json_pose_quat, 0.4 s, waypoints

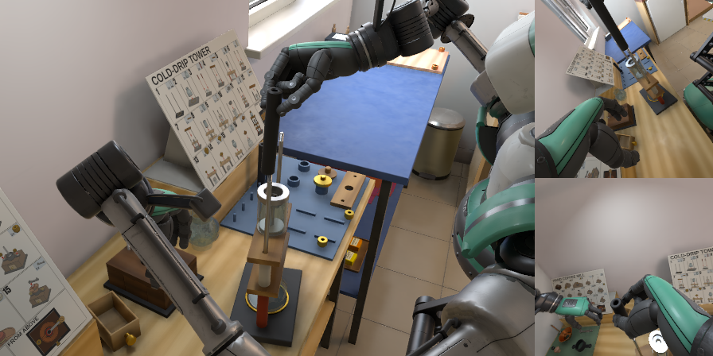R 417 108 1271, 25 75 -61, 96 -27 6, 7, tips 18 30 124, 17 60 126, 6 45 63, -10 43 56, -22 42 50. L 489 298 1100, 0 0 -100, -21 98 0, 66, tips 15 -6 124, 24 -86 125, 6 -87 126, -10 -40 66, -21 -39 60. Base. Camera 186 704 1565, 31 -78 -55, -92 -40 4
{"right": {"position": [0.417, 0.108, 1.271], "rotation": [0.243, -0.706, -0.554, -0.368], "gripper": 0.007, "thumb": [0.018, 0.030, 0.124], "index": [0.017, 0.060, 0.126], "middle": [0.006, 0.045, 0.063], "ring": [-0.010, 0.043, 0.056], "little": [-0.022, 0.042, 0.050]}, "left": {"position": [0.489, 0.298, 1.100], "rotation": [0.000, 0.106, -0.994, -0.001], "gripper": 0.066, "thumb": [0.015, -0.006, 0.124], "index": [0.024, -0.086, 0.125], "middle": [0.006, -0.087, 0.126], "ring": [-0.010, -0.040, 0.066], "little": [-0.021, -0.039, 0.060]}, "base": [0.000, 0.000, 0.000]}

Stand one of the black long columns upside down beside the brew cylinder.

{"right": {"position": [0.418, 0.108, 1.188], "rotation": [0.244, -0.707, -0.554, -0.365], "gripper": 0.000, "thumb": [0.016, 0.043, 0.120], "index": [0.018, 0.046, 0.121], "little": [-0.021, 0.042, 0.050]}, "left": {"position": [0.490, 0.298, 1.100], "index": [0.024, -0.087, 0.125]}}
